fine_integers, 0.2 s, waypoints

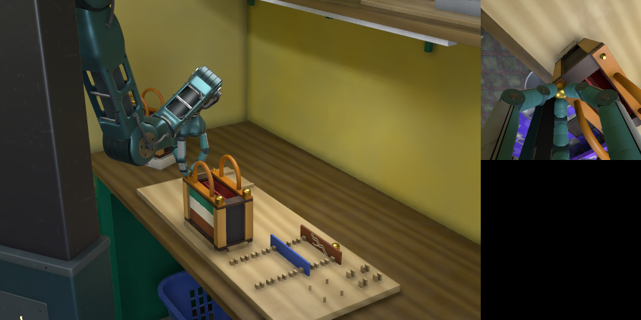R 449 1 173, 0 0 -100, -33 -94 0, 13, tips 0 -15 153, 12 7 152, -14 8 153. Base. Camera -843 -684 813, 85 36 -39, 38 -92 -1
44899,141,17295,30950,-5259,-29,1327,0,-1482,15263,1230,710,15214,-1366,789,15299,0,0,0

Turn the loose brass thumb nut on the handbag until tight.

44797,127,16990,28539,-13093,-37,1250,0,-1477,15236,1297,776,15273,-1266,689,15199,3,0,1
